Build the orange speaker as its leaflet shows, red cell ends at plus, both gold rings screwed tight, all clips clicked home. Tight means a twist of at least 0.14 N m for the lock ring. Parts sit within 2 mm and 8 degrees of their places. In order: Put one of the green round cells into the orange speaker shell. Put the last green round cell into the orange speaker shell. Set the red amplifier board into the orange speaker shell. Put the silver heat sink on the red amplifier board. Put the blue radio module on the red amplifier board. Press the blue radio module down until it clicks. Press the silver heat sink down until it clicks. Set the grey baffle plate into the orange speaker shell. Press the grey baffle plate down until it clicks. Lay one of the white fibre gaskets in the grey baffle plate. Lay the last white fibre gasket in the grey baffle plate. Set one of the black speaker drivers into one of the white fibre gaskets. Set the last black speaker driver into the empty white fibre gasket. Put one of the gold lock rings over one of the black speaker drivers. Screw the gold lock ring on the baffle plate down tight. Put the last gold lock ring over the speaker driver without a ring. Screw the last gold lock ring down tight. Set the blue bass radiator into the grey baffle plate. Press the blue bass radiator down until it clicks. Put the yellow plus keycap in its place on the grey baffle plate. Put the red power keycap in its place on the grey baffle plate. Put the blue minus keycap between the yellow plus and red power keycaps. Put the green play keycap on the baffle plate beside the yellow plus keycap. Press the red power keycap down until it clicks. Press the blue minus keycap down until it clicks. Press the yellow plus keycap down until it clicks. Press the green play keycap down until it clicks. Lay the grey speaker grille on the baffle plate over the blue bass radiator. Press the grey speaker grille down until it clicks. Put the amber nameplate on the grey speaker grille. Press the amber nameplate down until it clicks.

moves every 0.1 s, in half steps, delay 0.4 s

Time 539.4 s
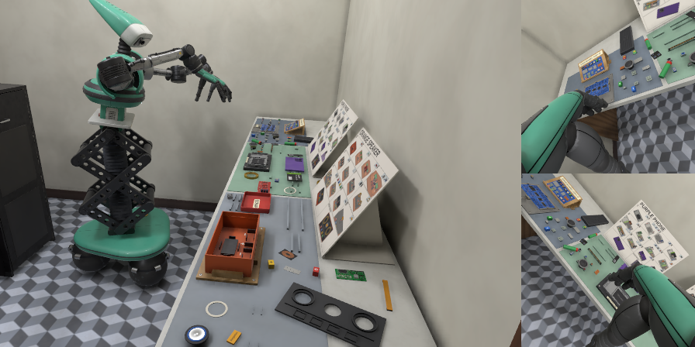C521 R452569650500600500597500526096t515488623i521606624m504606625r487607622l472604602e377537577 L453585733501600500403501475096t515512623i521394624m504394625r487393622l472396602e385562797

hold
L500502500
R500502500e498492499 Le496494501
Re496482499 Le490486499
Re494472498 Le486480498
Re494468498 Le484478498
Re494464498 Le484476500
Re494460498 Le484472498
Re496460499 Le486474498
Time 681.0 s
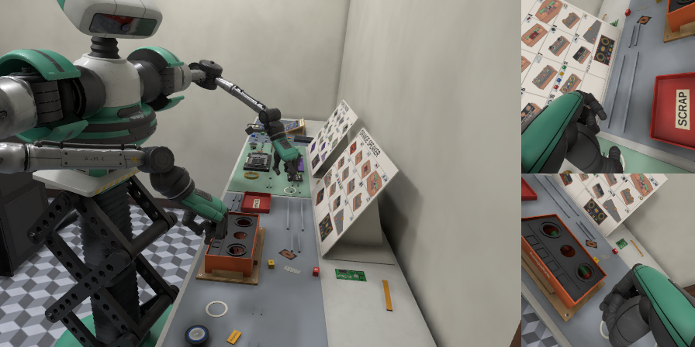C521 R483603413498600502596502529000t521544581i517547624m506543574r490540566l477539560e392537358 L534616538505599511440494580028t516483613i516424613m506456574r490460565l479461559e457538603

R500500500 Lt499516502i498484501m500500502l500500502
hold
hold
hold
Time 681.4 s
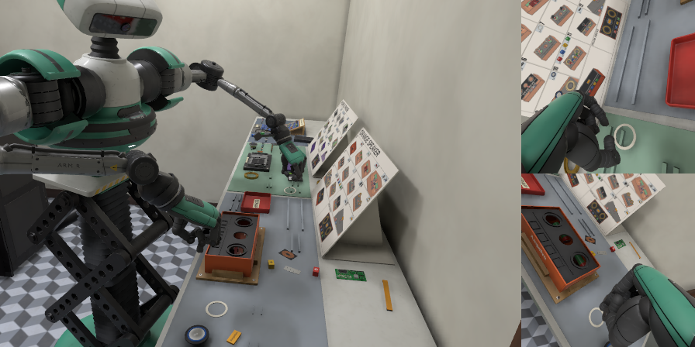C521 R481602406501600501593499537000t521544581i517547624m506543574r490540566l477539560e384537359 L541623549507599515437493577007t517469605i518438607m506456572r490460564l479461558e458539603

hold
L499526498
L497552495
L499556498
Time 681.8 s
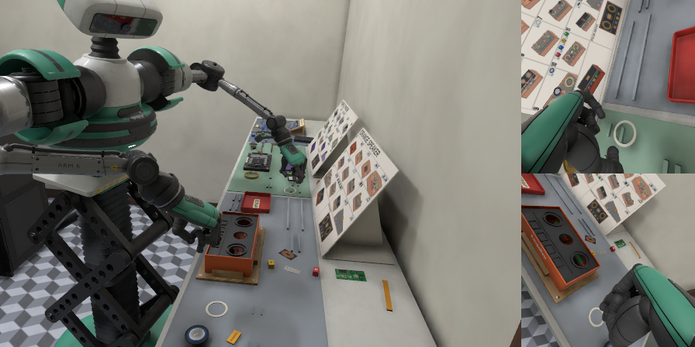C521 R481602406500600501593499537000t521544581i517547624m506543574r490540566l477539560e384537359 L541624550507599515436492577030t516484607i516422608m507456574r490460566l479461560e459539603

L502542501
L499524502
L499508502501500498500
hold
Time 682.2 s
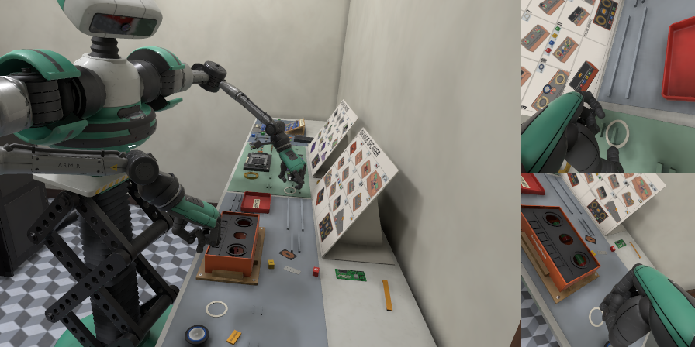C521 R481602406500600501593499537000t521544581i517547624m506543574r490540566l477539560e384537359 L541631550507599515436492577031t516484607i516422608m507456574r490460566l479461560e461540602

hold
Lt500498499i500503500
Lt500496499i500505500
hold
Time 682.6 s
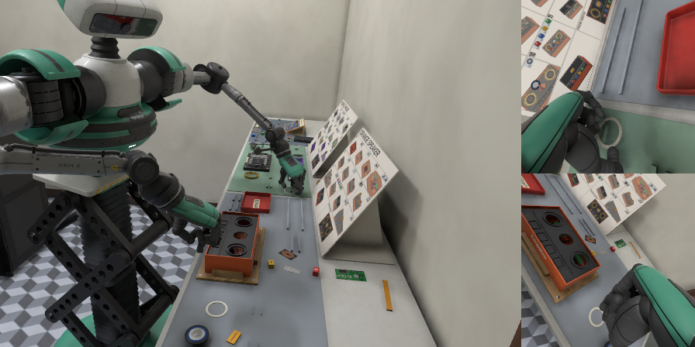C521 R481602406500600501593499537000t521544581i517547624m506543574r490540566l477539560e384537359 L541635550507599515436493577031t516484607i516422608m507456574r490460566l479461560e463541600

Lt501495500i501505500
Li501505500
Lt500499500i500502499
Lt500497499i500504498m500500497r500500497l500500498
Ll501500497
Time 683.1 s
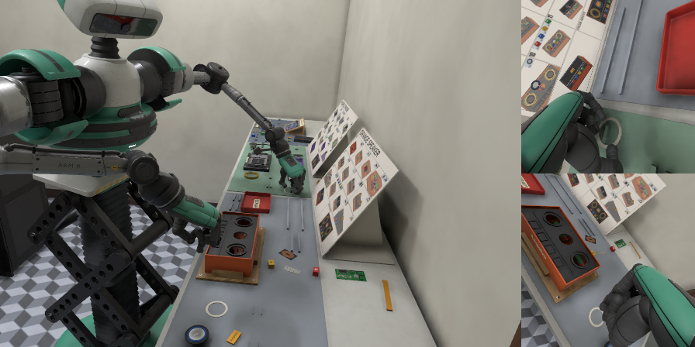C521 R481602406500600501593500537000t521544581i517547624m506543574r490540566l477539560e384537359 L541635550507599515436493577025t516481606i516426608m507456574r490460566l479461560e463541600

Lt500496499i501504499m500500497r500500497
L500496500m500500497r500500497l501499497
L500492500i501505499m500500497r500500497
L500486500m500500497l500500498
L500480500m500500497r500500497l500500498
